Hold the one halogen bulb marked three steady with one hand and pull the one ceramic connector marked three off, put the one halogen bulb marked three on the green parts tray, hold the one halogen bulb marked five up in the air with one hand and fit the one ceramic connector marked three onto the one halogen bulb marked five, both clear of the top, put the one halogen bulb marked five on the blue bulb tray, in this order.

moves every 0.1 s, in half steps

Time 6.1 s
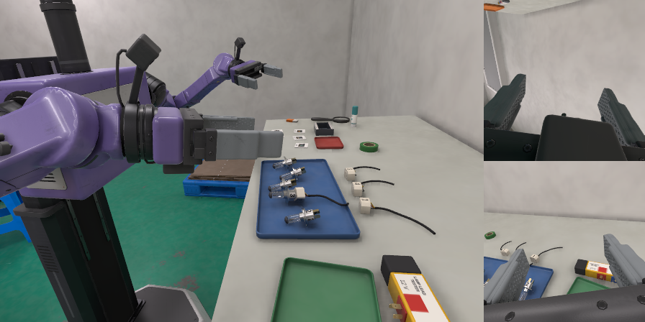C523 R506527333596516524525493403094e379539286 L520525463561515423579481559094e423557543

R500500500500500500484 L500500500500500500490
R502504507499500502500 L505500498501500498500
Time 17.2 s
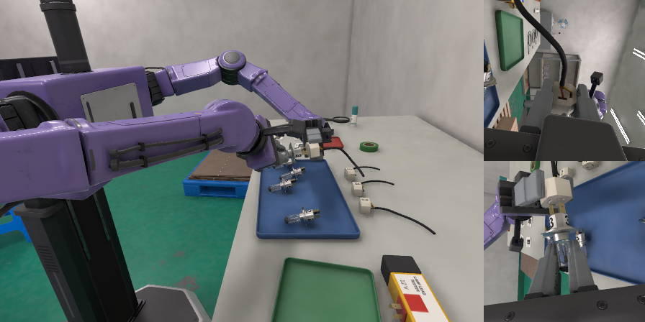C523 R518560393548555568513573433015e434520295 L538557392484495401491401507030e492517494

R491506482491496501500 L505500504
R492512468484492503500 L506500506501502496500
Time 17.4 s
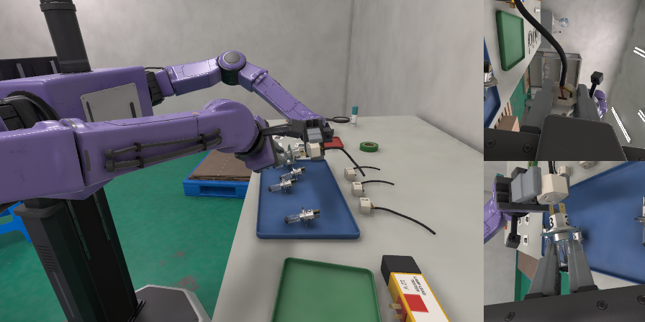C523 R518560391547557567514570430015e433520295 L539557392483495402490401506030e492517493

R495516447475488504500 L509502512504502495500
R500522434468484506500 L512504515506504494500
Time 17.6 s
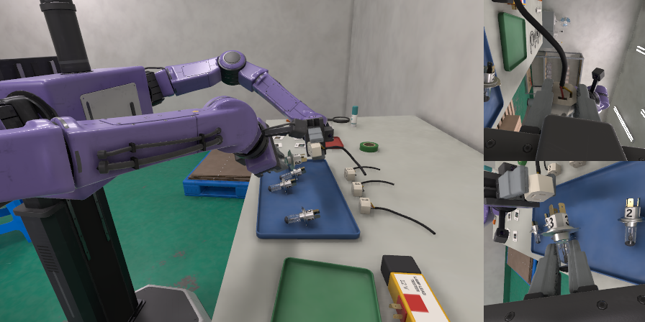C523 R517562387544561565515567427015e432519294 L539557393483496402489401506030e492517493

R503524425466482507500 L512504519507506492500
R504524423464482506500 L514506522508508490500
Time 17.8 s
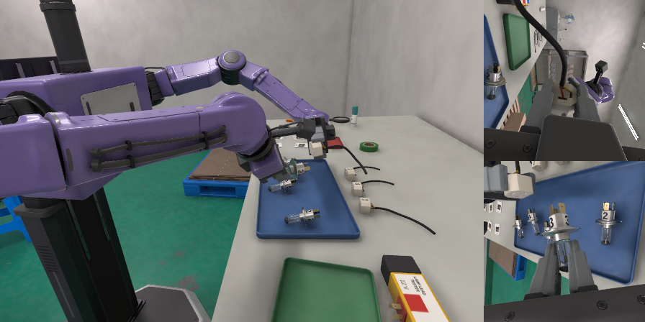C523 R518565378538571559519556420015e431518294 L541558395480500402486401503030e492517493

R504524421462482506500 L515508524509508486500
R504524421462482506500 L513510528511510487500
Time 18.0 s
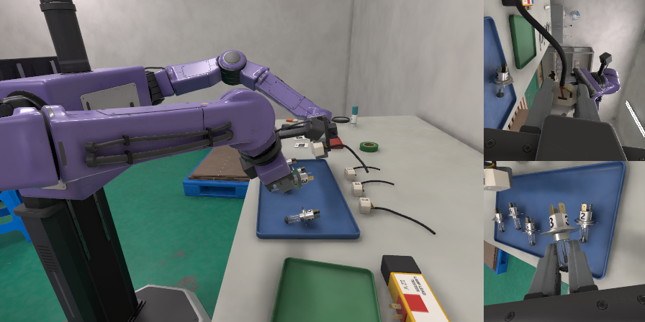C523 R518567371534578552524547415015e431516294 L542559398478504403481402500030e492517492

R504524421462482506500 L513508530511510487500
R504524421461484508500 L513508530511510487500
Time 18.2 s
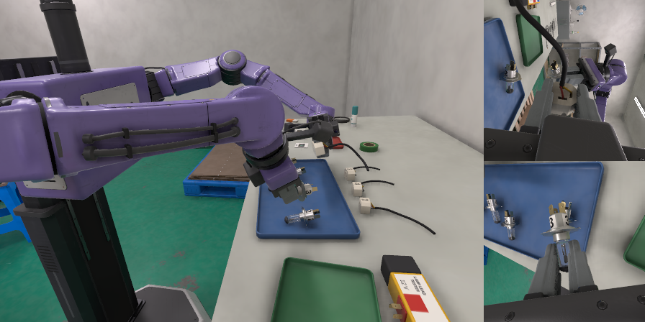C523 R518569364529585544528537411015e431515295 L543559401475509404477403497030e492517491

R504522421461484508500 L513508528512508485500
R504520421462482506500 L512508527511508487500
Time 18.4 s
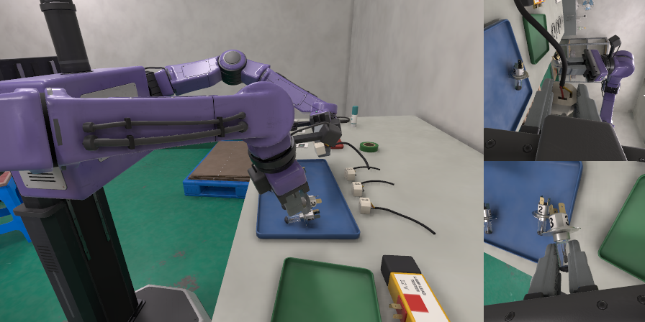C523 R519571356525590535532526409015e432512296 L545560403473513405472404494030e492517491

R505522419462482506500 L510508525508508488500
R506520417462482506500 L510508520508508490500
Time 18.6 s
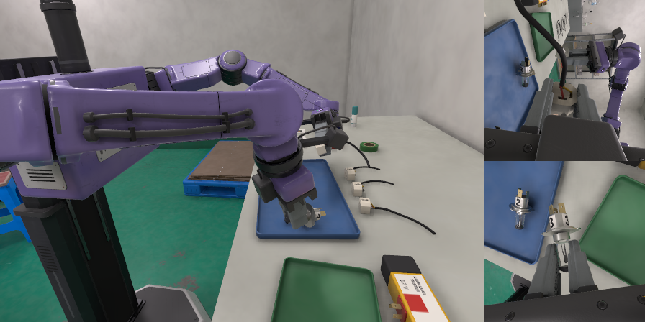C523 R519573350522593528536519409015e433511297 L545561405471516406470405493030e493517490

R506522417462482506500 L509506518507506492500
R505520419462482506500 L506504513505504493500
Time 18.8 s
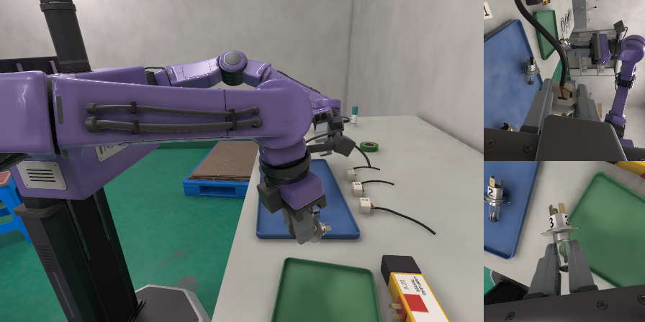C523 R520575341518597515543506410015e434509298 L547562407469520407466406491030e493517490

R504522421462484506500 L503502510504502495500
R506526428465486505500 L502500505501502496500
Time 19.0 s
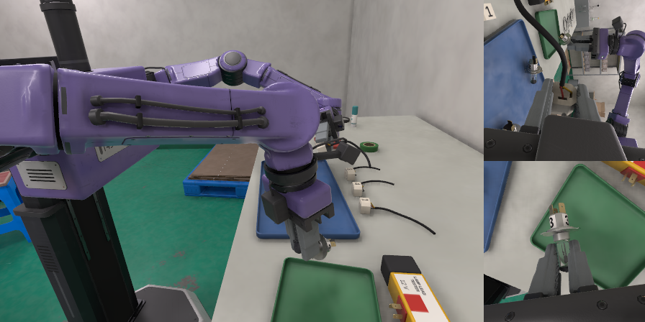C523 R520578333516599504547496412015e435507299 L547562408469521407465407490030e493517489

R505538444473488503500
R502548463482492502500
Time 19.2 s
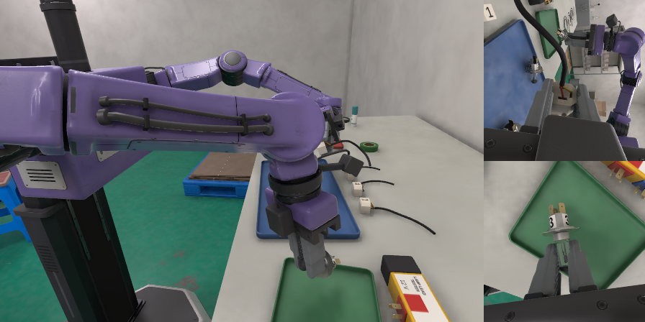C523 R520581328515599497551490414015e436507300 L547562408469522408464407491030e493517489

R503548480491496501500 L500500500
R501544492496498501500
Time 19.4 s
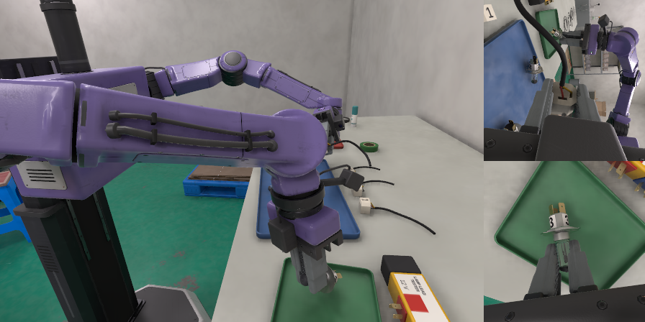C523 R521586327514599495551488415015e437508300 L547562408469522408464407491030e493517489

R500528500
R499516502
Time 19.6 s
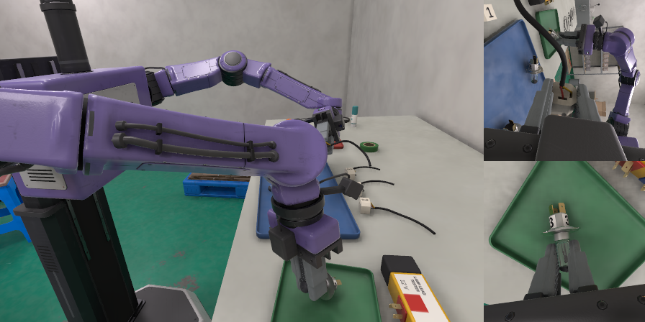C523 R521589327514599494552488415015e438510301 L547562408469522408464407491030e493517489

hold
hold
hold
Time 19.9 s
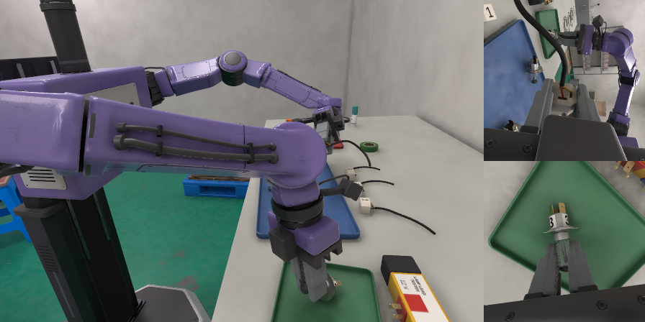C523 R521589327514599494552488415015e438510300 L547562408469522408464407491030e493517489

R500500500500500500513
hold
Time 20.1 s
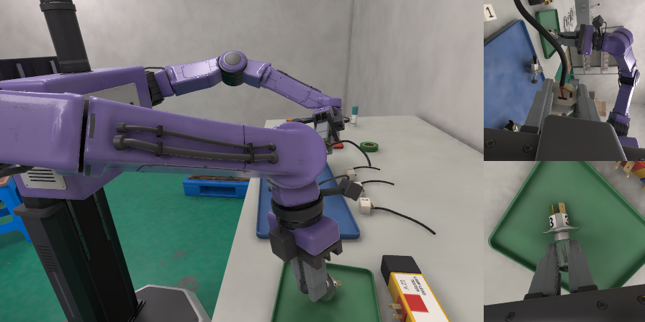C523 R521589327514599494552488415026e438510300 L547562408469522407464407491030e493518489

hold
hold
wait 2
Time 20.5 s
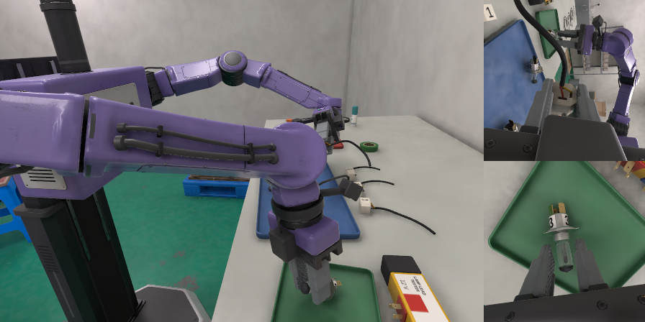C523 R521589327514599494552488415028e438510300 L547562408469522407464407491030e493518489

R496490501
R493478502
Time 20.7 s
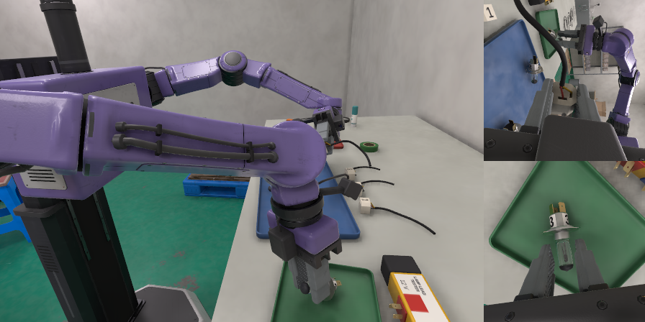C523 R520588327514599494552488415028e438510300 L547562408469521407464407491030e493518489

R490464509501502498500
R488456521501506496500
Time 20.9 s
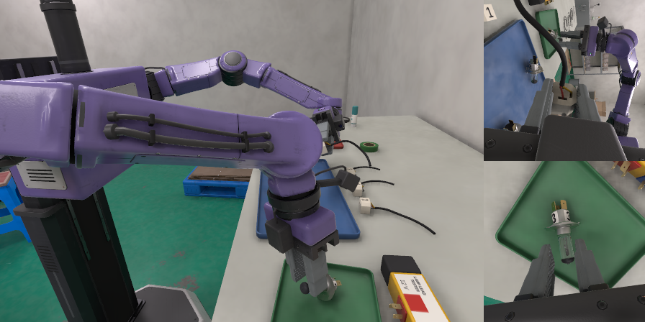C523 R520586327515599494552488415028e437508300 L547562408469521408464407491030e493518489

R487460549505510491500
R489472574507516487500
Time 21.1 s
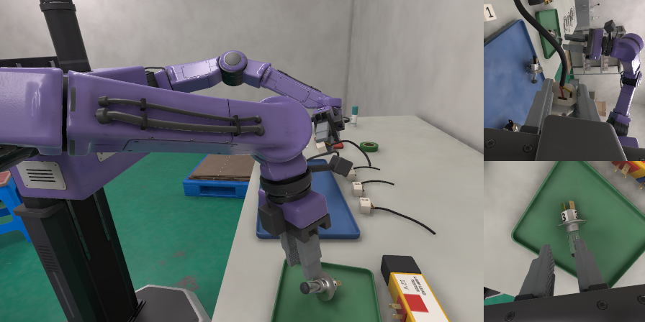C523 R519581331517598495549487414028e435506300 L547562408469521408464407491030e493518489

R491486599510520482500
R493494610511522481500
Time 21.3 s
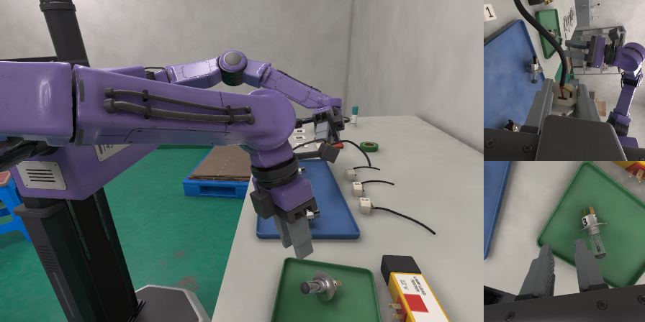C523 R518580342524597497540487409028e436506300 L547562408469522408464407491030e493518489

R493498616512522479500
R492500618512522479500
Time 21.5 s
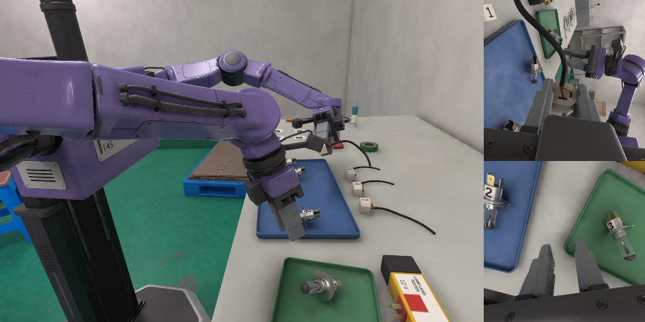C523 R517580353530595498533488406028e438505302 L547562408469522408464407491030e493518489

R492500618512524477500
R492498618514524477500
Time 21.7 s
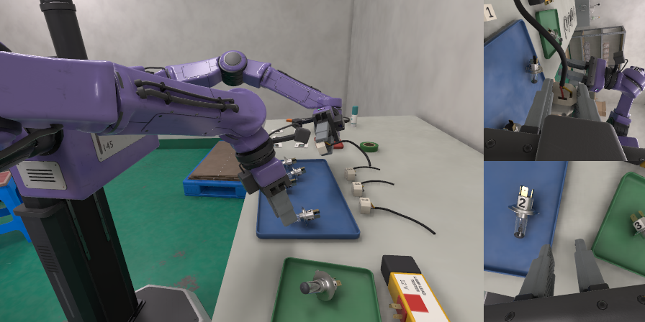C523 R517580362535594499527489404028e441505305 L547562408469522408464407491030e493518489

R493498616514524477500
R493498616512524477500
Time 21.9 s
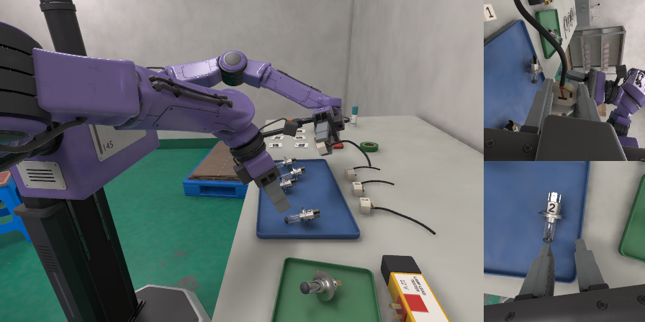C523 R516579376544590500516492402028e445504309 L547562408469522408464407491030e493517489

R493498616512524477500
R492498618512524477500
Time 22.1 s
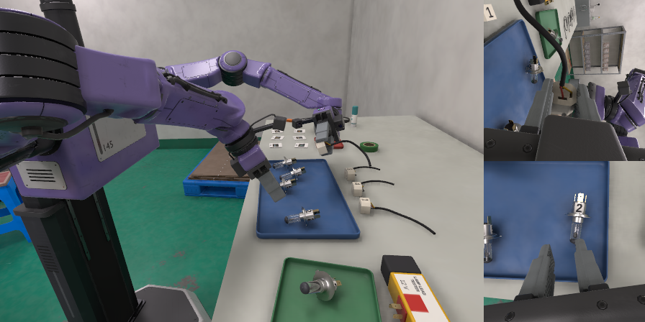C523 R515579387550586499508495400028e450504315 L547562408469522408464407491030e493517489

R493498616514524479500
R492498614512522479500
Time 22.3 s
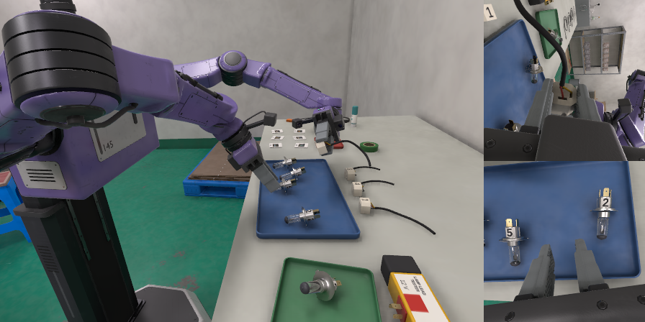C523 R515579398556583499499499400028e455504323 L547562408469522408464407491030e493517489

R494496608512522479500
R493498599511520481500
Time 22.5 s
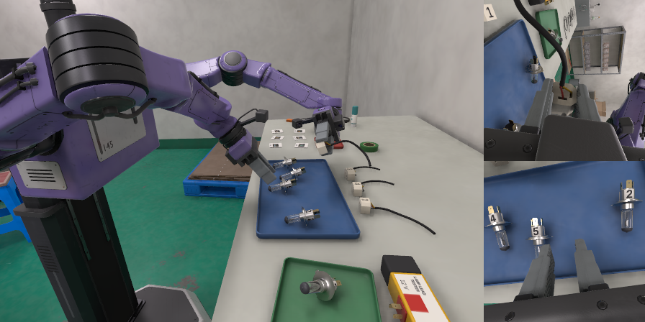C523 R514579408561579497492502400028e459504332 L547562408469522408464407491030e493517489

R495498575510516484500
R495498549506510489500
